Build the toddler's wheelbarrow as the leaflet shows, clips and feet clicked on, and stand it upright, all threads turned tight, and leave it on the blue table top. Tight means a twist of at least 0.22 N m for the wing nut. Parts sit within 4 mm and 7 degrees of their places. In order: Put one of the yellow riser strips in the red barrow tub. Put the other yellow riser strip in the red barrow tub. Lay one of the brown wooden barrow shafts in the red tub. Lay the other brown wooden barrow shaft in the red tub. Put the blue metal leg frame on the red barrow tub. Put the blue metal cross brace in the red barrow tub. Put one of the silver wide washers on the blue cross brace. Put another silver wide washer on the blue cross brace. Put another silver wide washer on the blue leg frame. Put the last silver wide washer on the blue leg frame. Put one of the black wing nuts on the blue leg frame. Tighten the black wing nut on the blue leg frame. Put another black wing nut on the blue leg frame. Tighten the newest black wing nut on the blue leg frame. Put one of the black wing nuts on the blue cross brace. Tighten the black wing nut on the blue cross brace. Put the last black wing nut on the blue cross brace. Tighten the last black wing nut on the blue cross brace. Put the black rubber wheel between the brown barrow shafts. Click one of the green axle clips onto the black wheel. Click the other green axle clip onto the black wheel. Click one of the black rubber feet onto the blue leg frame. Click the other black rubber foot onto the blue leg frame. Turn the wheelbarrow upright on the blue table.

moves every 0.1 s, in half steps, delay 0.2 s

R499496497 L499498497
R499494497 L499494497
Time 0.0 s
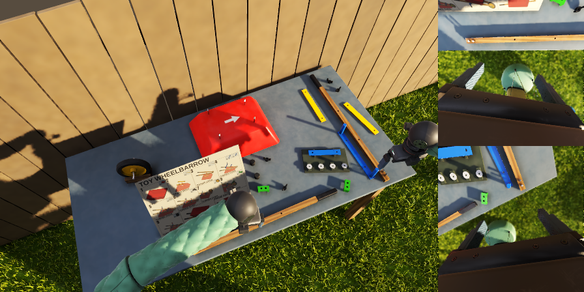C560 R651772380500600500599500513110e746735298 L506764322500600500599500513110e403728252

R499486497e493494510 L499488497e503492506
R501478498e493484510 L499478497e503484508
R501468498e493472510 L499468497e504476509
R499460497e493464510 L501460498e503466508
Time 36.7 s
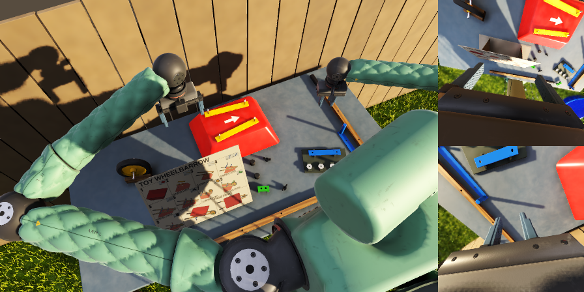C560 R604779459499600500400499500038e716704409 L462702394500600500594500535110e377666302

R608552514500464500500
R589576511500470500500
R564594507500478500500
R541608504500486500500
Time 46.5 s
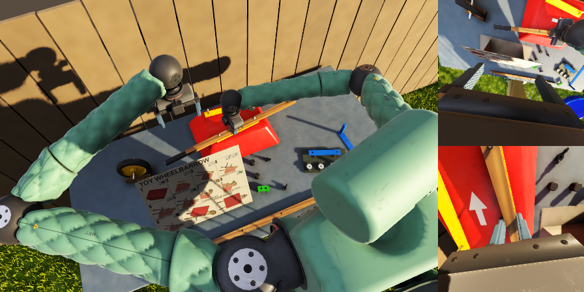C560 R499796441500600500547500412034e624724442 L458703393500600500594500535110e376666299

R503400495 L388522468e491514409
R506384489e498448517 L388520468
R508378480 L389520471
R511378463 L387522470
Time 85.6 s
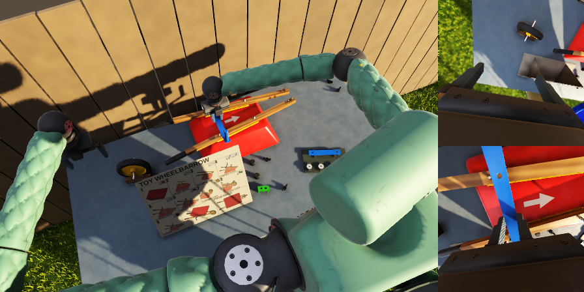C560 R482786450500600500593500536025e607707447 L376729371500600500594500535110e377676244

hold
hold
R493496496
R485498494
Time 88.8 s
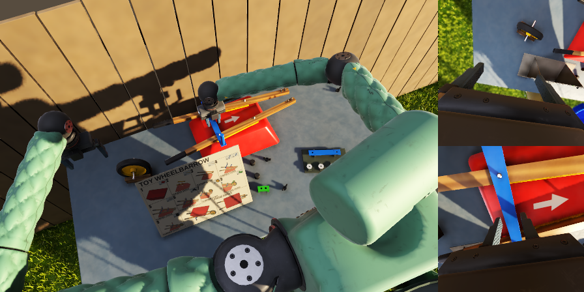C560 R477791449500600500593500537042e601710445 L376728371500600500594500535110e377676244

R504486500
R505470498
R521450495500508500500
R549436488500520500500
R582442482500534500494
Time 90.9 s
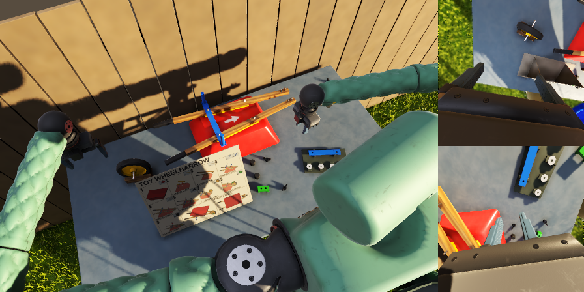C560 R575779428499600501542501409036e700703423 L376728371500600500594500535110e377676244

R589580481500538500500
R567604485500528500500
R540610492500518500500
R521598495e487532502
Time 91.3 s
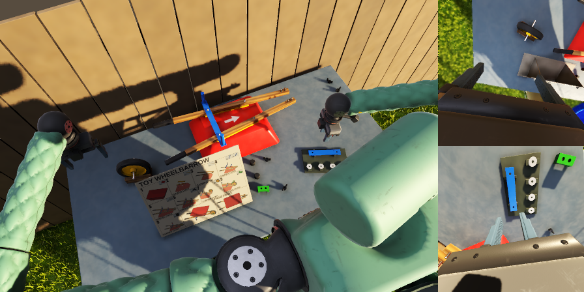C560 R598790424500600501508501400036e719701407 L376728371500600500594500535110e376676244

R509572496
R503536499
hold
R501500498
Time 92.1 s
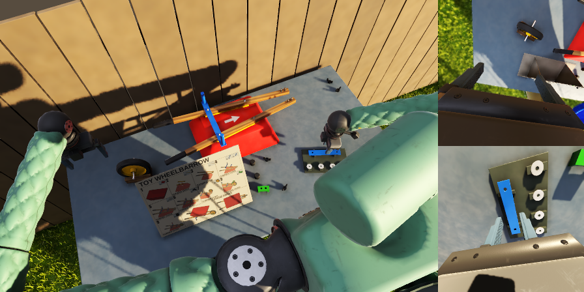C560 R604812422500600501500501400036e719708405 L376728371500600500594500535110e376676245

hold
R503510499
R503522499500502500500
R502532501
R502538501
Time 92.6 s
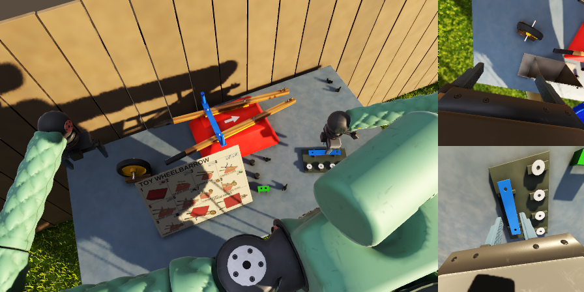C560 R604814423500600501500501400036e719708405 L376729371500600500594500535110e376676245

R502534501
R501524498
hold
R503502499
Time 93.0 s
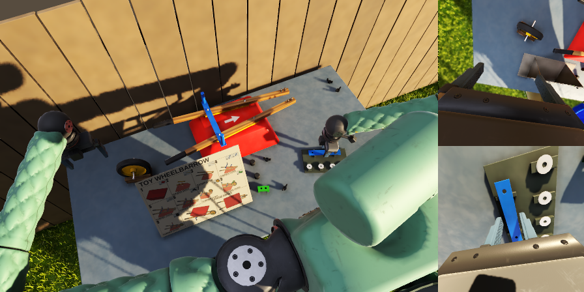C560 R604821423500600501499501400036e717712406 L376729371500600500594500535110e376676245

hold
R503498499500500500464
hold
hold
hold
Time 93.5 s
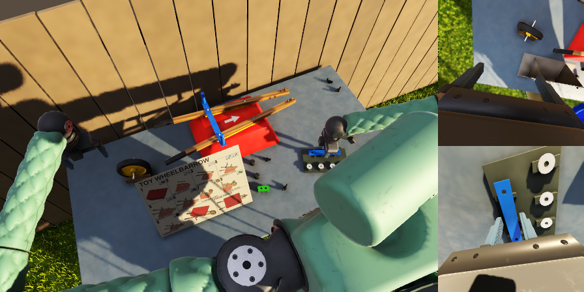C560 R604822423500600501499501400036e716713406 L376728371500600500594500535110e376676245

hold
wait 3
R501484498
R501464498
R500430500499496502500
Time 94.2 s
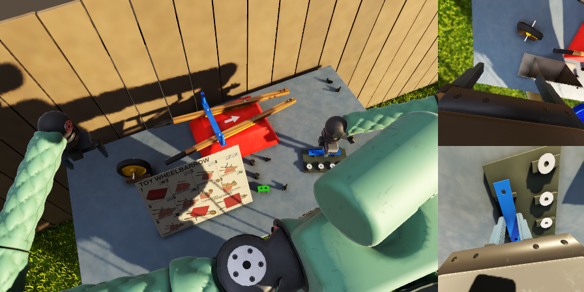C560 R604822423500600501499501400025e716713406 L376728371500600500594500535110e376676245

R494404499499492502500e509460505
R480390499498480499500
R465396497498466499500
R445424501500452500500
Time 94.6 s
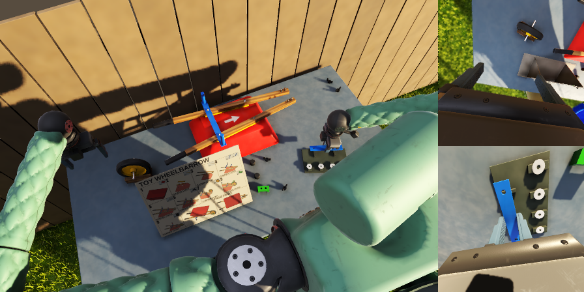C560 R603809423499600501502501400025e719707405 L376728371500600500594500535110e376676245

R432460505500440500500
R424478512500434500500
R419480521500434500500e420508566
R419482530500436500500e415502566
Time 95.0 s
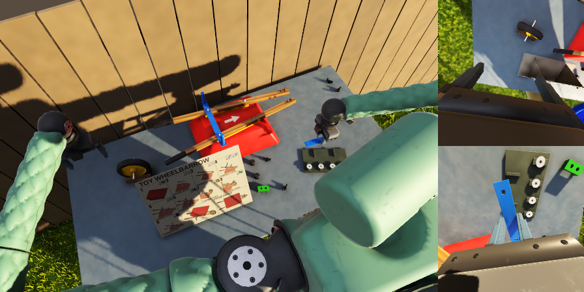C560 R592793423500600500535500406025e713704412 L376728371500600500594500535110e376676245

R413480540500436500500e411500566
R410480547500434500500e406502563
R408480555502434501500e403498560
R403480564502434501500e397492559
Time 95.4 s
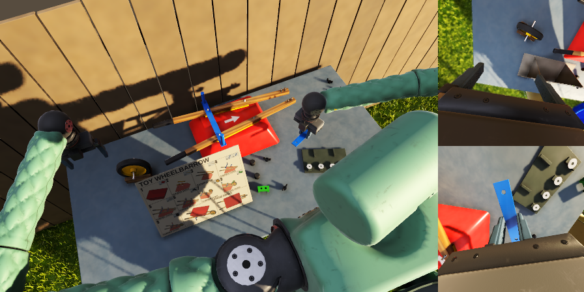C560 R574790430500600500574500433025e696705425 L376729372500600500594500535110e376676245

R406480568500438500500
R405480572499438502500
R408482576501440503500
R409482579502442501500
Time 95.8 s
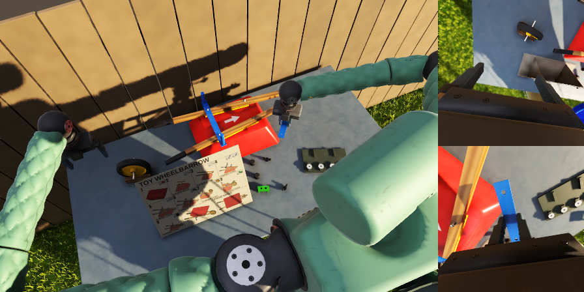C560 R553786443501600500597499475025e676703437 L376729371500600500594500535110e376676244

R412484578502446501500
R418486574502450501500
R432494566502458501500
R461512536502474501500
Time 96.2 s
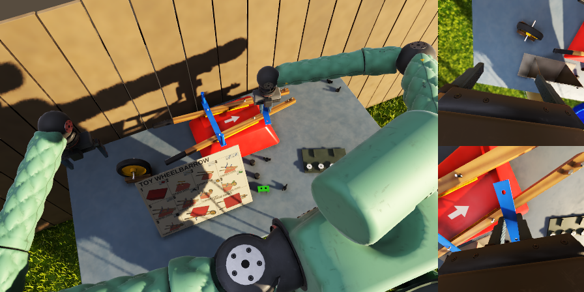C560 R533783459500600500599500517025e656701444 L376729371500600500594500535110e377676244

R486524513
R504518500
R505506498
hold
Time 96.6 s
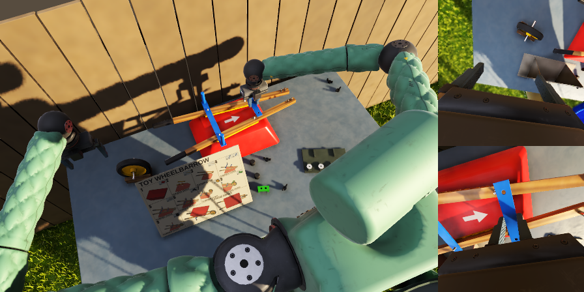C560 R523785468500600500593500537025e645702447 L376729372500600500594500535110e377676244

hold
hold
hold
R496498495
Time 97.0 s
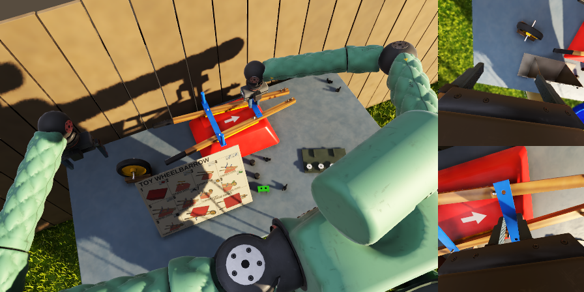C560 R523786468500600500593500537025e645702447 L376728371500600500594500535110e377676244

R487498491
R481498490
R480498492500498500500e463502505
R488502493
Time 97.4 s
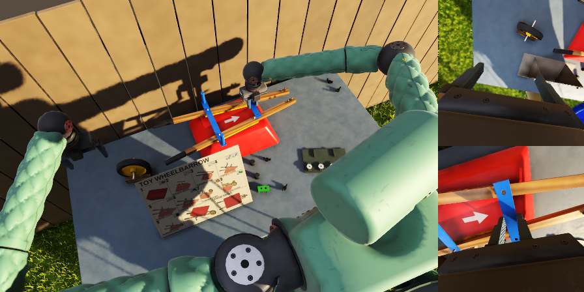C560 R521787467500600500593500537025e644703447 L376728371500600500594500535110e377676244

R497504496500500500500
R504506497
R504508497
hold
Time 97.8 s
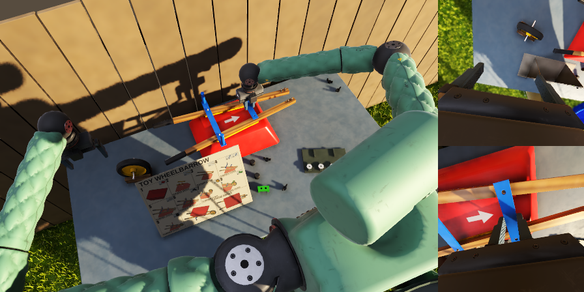C560 R518788466500600500593500537025e641703447 L376729371500600500594500535110e377676244

R503500499
hold
hold
hold
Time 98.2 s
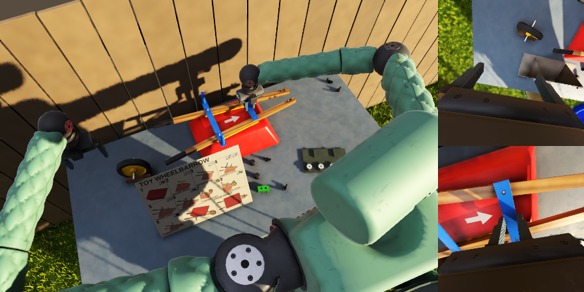C560 R518789466500600500593500537025e641703447 L376728371500600500594500535110e377676244

R503506499
R503514499
R503512499
hold
R503498499
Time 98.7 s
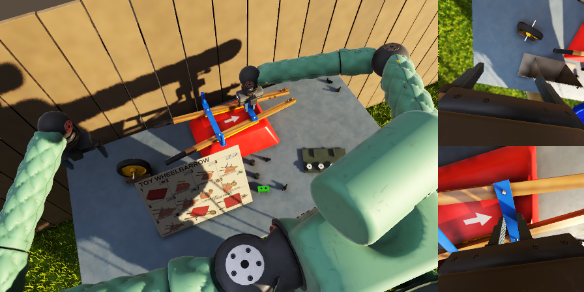C560 R518791466500600500593500537025e640704447 L376729371500600500594500535110e377676244

hold
R503498499500500500511
hold
hold
hold
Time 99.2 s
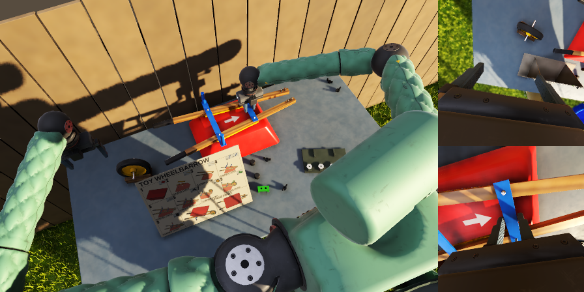C560 R518792466500600500593500537036e640705447 L376728371500600500594500535110e377676244

R504494497
R504478497
R507460495
R526440476500504500500
R551436450500508500500
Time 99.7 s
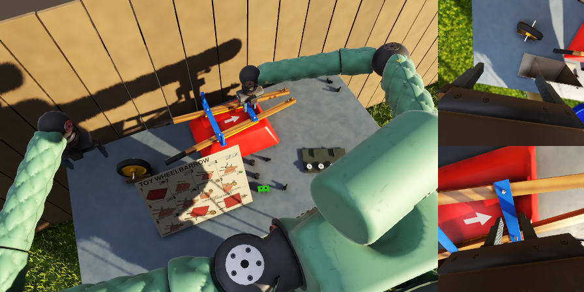C560 R519789466500600500593500537036e640704447 L376729371500600500594500535110e377676244

R576454429499512502500
R592480415499516502500
R603496407498518499500
R600500408498516499500e582498473
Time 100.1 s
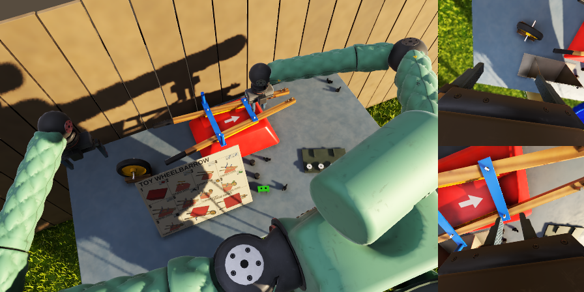C560 R530779455500600500595500531036e652699446 L376729371500600500594500535110e377676244

R599502407498516499500
R599500405500516500500
R599502407498516499500
R600506408498516499500
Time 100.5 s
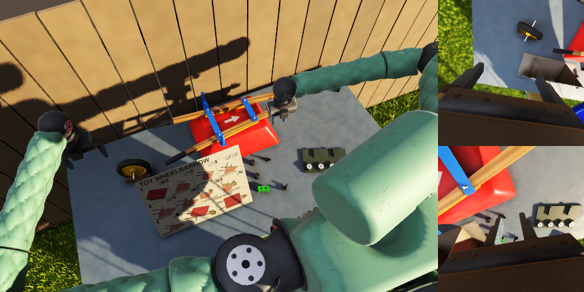C560 R551779436500600500598500519036e673698439 L376728371500600500594500535110e377676244

R599520407498516499500
R593538413500516500500e573512452
R582566426500514500500
R566590440498510499500
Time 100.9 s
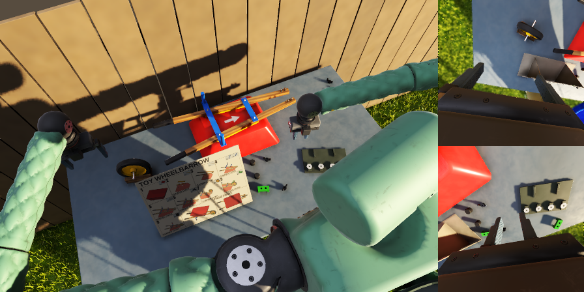C560 R571782417500600500600500507036e692700429 L376728371500600500594500535110e376676244

R542606459498506499500
R526610477500504500500
R512586490
R505556496e485524503
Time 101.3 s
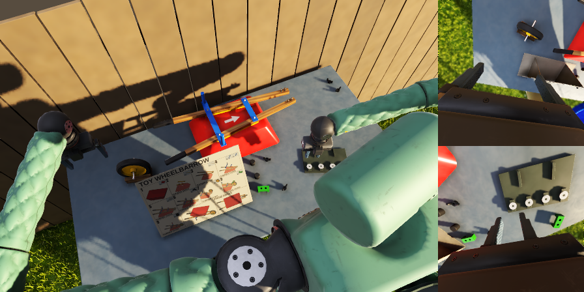C560 R583802406500600500600500500036e702707421 L376728371500600500594500535110e376676245

R503524499e487508507
hold
hold
hold
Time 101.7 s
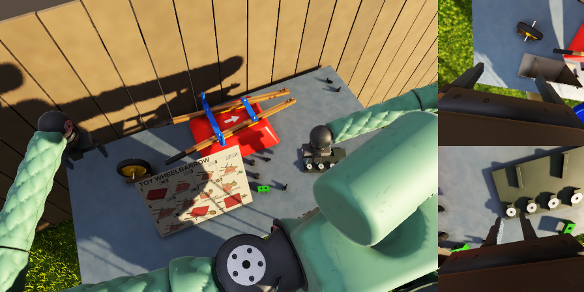C560 R584812406500600500600500500036e701712420 L376729372500600500594500535110e376676245

hold
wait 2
R501508498
R502520496
R502534496
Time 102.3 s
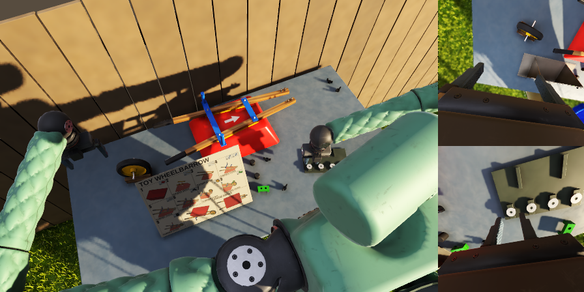C560 R584812406500600500600500500036e701712420 L376729371500600500594500535110e376676245

R502540496
R502536496
R503524499
R503512499
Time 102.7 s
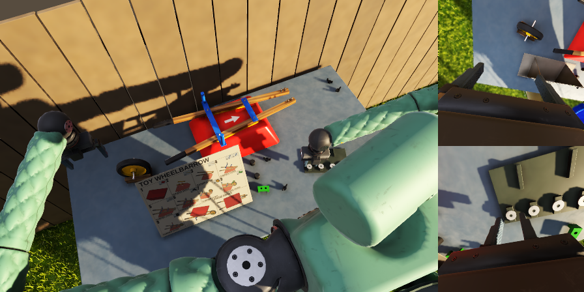C560 R584819405500600500600500500036e700716420 L376728371500600500594500535110e376676245

hold
hold
R501498498500500500464
hold
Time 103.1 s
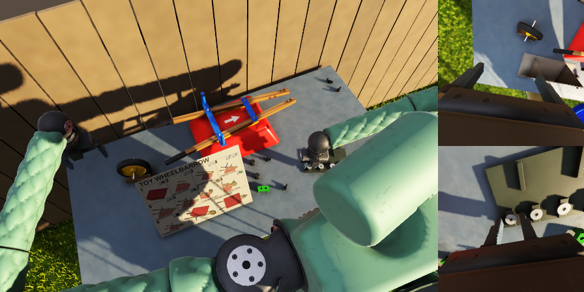C560 R584822405500600500600500500036e699717419 L376728371500600500594500535110e376676245

hold
hold
hold
hold
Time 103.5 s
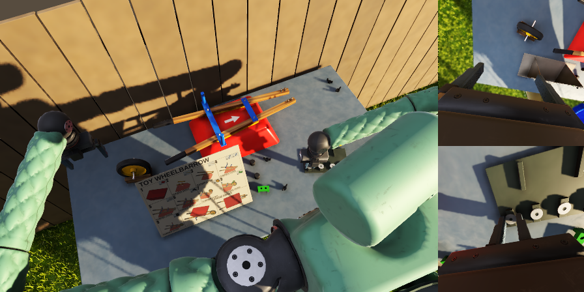C560 R584822405500600500600500500023e699717420 L376729371500600500594500535110e376676245

R503480499
R500458500
R488428501500496500500
R470408505500492500500e479464527
R438410519500486500500
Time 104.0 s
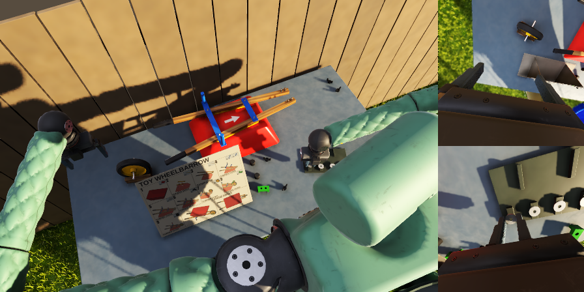C560 R584817405500600500600500500023e700716420 L376728371500600500594500535110e376676245

R408428537500480500500
R397444554498478499500
R398450569500480500500
R405454577501482503500
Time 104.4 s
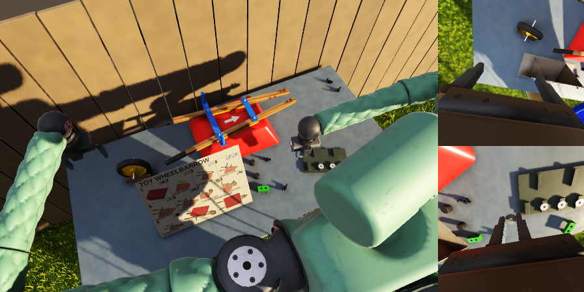C560 R569800411500600500599500512023e691710428 L376729371500600500594500535110e376676244

R409456583501484503500e408476546
R414458586500486500500
R412460589500486500500
R416466591502486501500
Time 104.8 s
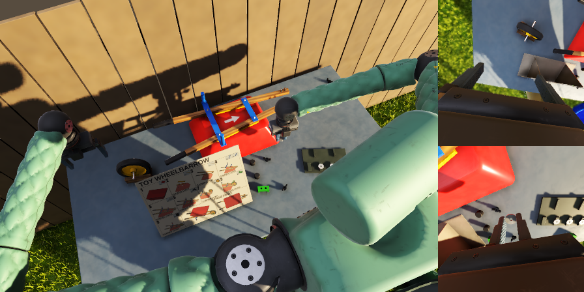C560 R548791428500600500597500524023e673706438 L376728372500600500594500535110e376676245

R417466597502488501500
R423470595502488501500
R434478583502490501500
R460502551
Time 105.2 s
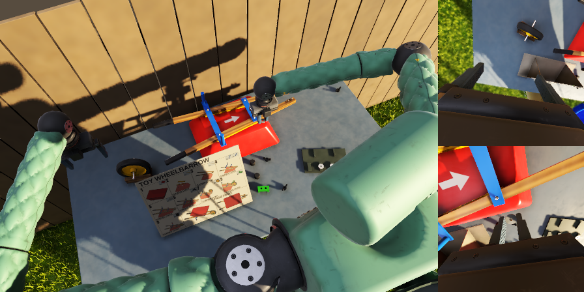C560 R530784447501600499594500533023e655702444 L376729371500600500594500535110e377676244

R485522519502498501500
R502522501
hold
R503500499
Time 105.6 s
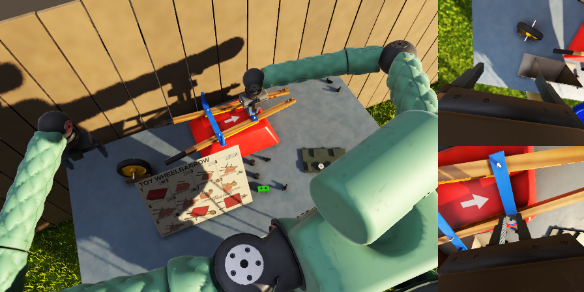C560 R522786457500600500593500537023e646702447 L376729371500600500594500535110e377676244

hold
hold
hold
R508496489
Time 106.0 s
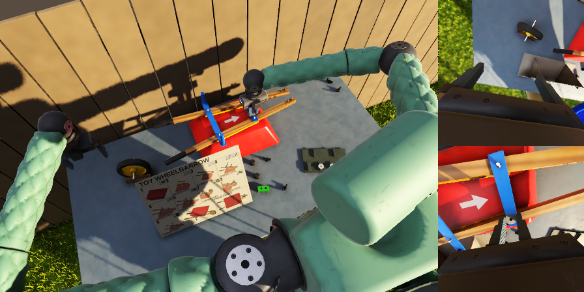C560 R522786457500600500593500537023e645703447 L376728371500600500594500535110e377676244

R512496481
R510500481
R507502486
R504506493
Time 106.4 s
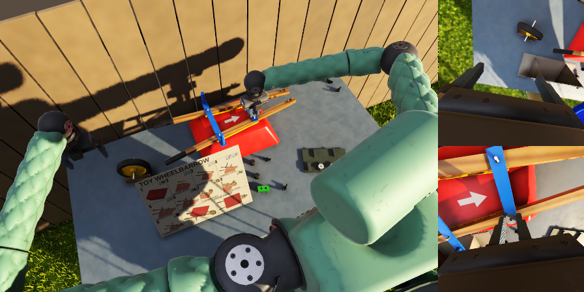C560 R523786455500600500593500537023e646703446 L376729371500600500594500535110e377676244

R503510499
R503516499
R503516499
R504508497
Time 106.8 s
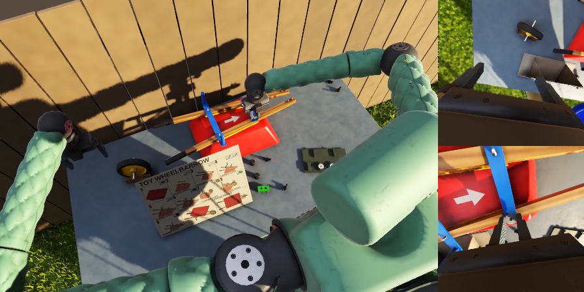C560 R523789454500600500593500537023e647704446 L376729371500600500594500535110e377676244

hold
hold
R501498498
hold
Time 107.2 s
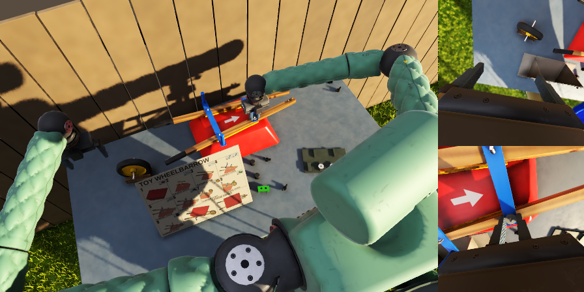C560 R524791453500600500593500537023e647705446 L376728371500600500594500535110e377676244

hold
R503498499500500500512
hold
hold
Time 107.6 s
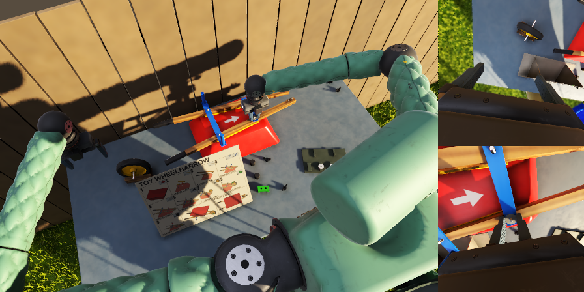C560 R523791453500600500593500537023e646705446 L376729371500600500594500535110e377676244

hold
R503488499
R504470497
R517450489499502502500e512472504
R544434471499506502500e537466499
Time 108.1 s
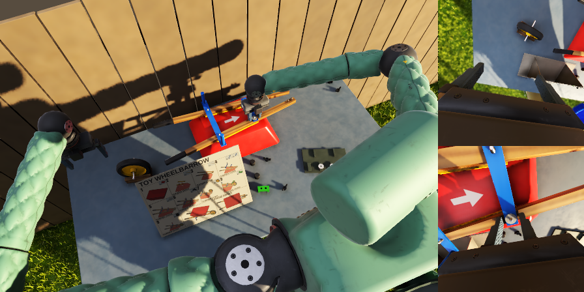C560 R524790453500600500593500537035e646705446 L376729371500600500594500535110e377676244

R574440453500510500500
R599468437500514500500
R612490428500516500500
R614500425498516499500
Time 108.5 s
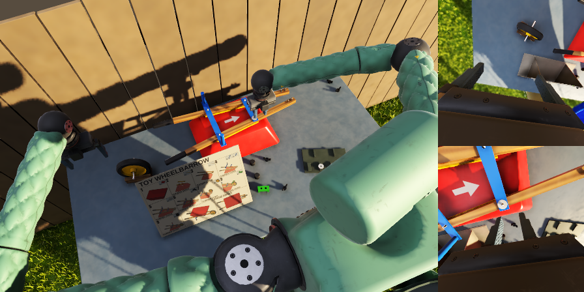C560 R532779448500600500594500533035e656698445 L376729371500600500594500535110e377676244

R612500425498516499500
R612500425498518499500
R612500425500518500500e598496447
R614502425500516500500e599492441
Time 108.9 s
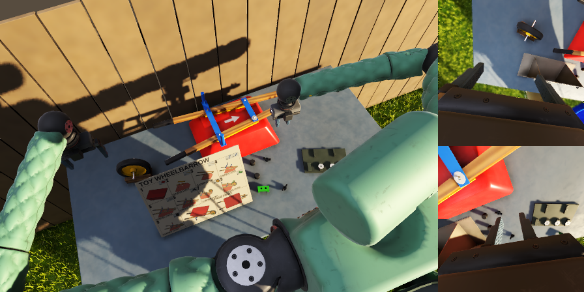C560 R555778433500600500598500522035e679698437 L376728371500600500594500535110e377676244

R613514426500516500500e594494437
R608532428498516499500
R597558436498514499500
R582584448498512499500
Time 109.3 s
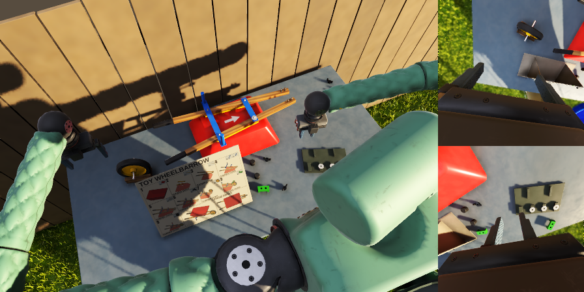C560 R578779418499600501600500510035e701696424 L376728371500600500594500535110e376676244

R558600463500508500500
R535610476500504500500
R518600487500502500500e485536503
R507570495
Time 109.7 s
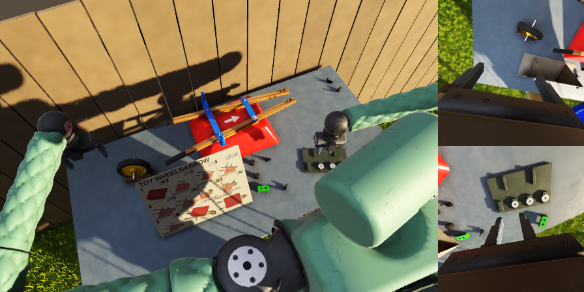C560 R595796407500600500600500501035e715701412 L376728371500600500594500535110e376676245

R503536499
R503514499
hold
hold
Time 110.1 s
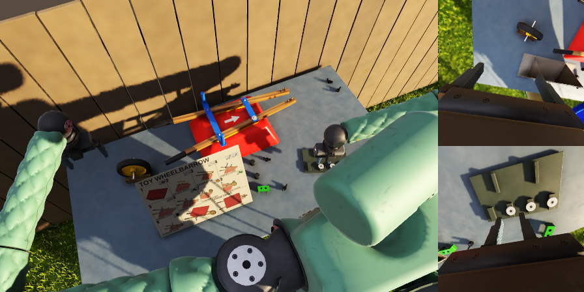C560 R597812405500600500600500500035e713707412 L376729372500600500594500535110e376676245

R501498498
hold
hold
hold
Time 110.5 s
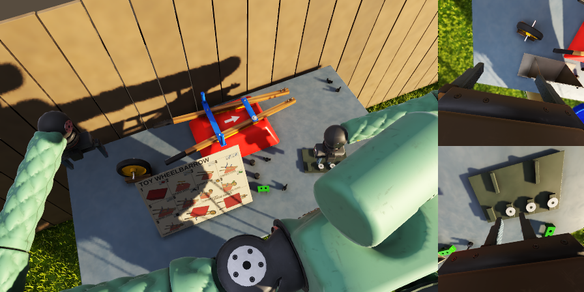C560 R597812405500600500600500500035e713707412 L376728371500600500594500535110e376676245

R503508499
R503520499
R501532498
R501538498
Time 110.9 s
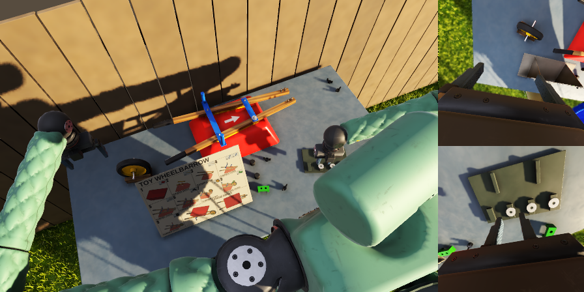C560 R597814405500600500600500500035e713707412 L376729371500600500594500535110e376676245

R503536499
R503526499
R501512498
hold
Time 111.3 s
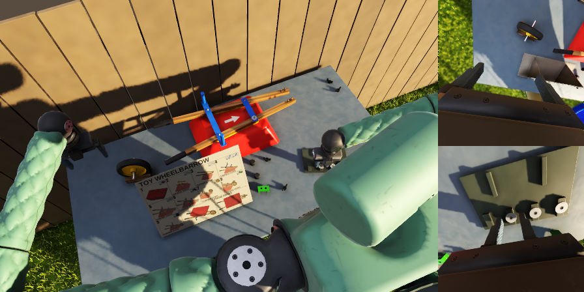C560 R597821405500600500600500500035e711711412 L376729371500600500594500535110e376676245

R503498499
R503498499500500500465
hold
hold
hold
